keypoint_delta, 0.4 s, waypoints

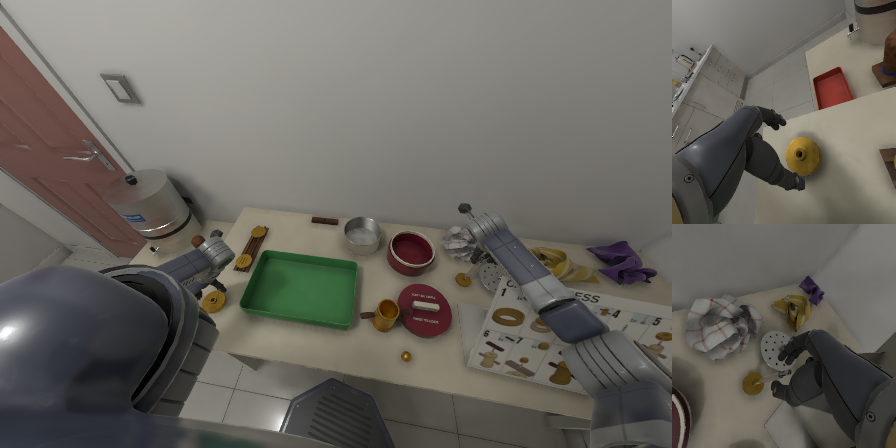R 468 619 389, 0 100 0, 97 0 23, 34, tips 15 24 123, 23 73 125, 6 74 124, -10 40 65, -21 39 59. L -416 682 306, 0 100 0, 98 0 20, 88, tips 15 5 125, 24 -98 126, 6 -99 125, -10 -40 66, -21 -39 59. Base. Head 20 49. Camera 760, 0 75 66, 100 0 0

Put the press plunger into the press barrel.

R500512500512499504487499498t500502500i500497500m500496501r500500500l500500501 L500500500505500501496500500t500500500i500500500m500500500r500500500l500500500
